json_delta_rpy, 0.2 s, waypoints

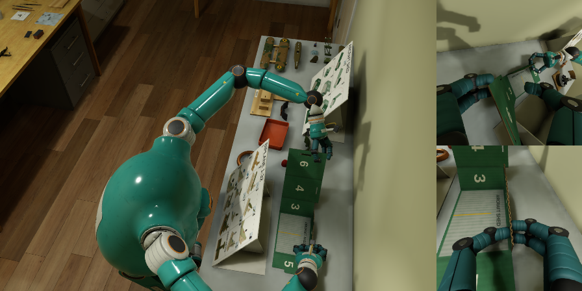R 548 -93 36, 26 76 -59, 96 -27 8, 0, tips 0 -6 129, 12 8 130, -12 8 130. L 605 171 204, 17 -70 -70, -56 -65 51, 45, tips 0 31 129, 12 -31 131, -12 -31 131. Base. Camera 243 -774 1393, -2 65 -76, 100 1 -2

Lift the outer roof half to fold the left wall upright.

{"right": {"position": {"x": 4.9, "y": 10.1, "z": 0.0}, "rotation": {"roll": -0.1, "pitch": -0.1, "yaw": -0.1}, "thumb": {"thumb_x": 0.0, "thumb_y": 14.4, "thumb_z": -12.4}, "index": {"index_x": 0.0, "index_y": -14.1, "index_z": -8.5}, "middle": {"middle_x": 0.0, "middle_y": -11.2, "middle_z": -6.7}}, "left": {"position": {"x": -0.1, "y": 6.0, "z": 4.0}, "rotation": {"roll": -0.1, "pitch": 0.0, "yaw": 0.0}, "thumb": {"thumb_x": 0.0, "thumb_y": 0.0, "thumb_z": -0.1}, "index": {"index_x": 0.0, "index_y": 0.4, "index_z": 0.1}, "middle": {"middle_x": 0.0, "middle_y": 0.2, "middle_z": -0.6}}, "base": {"forward": 0.0, "left": 0.2, "turn_left": 0.0}}
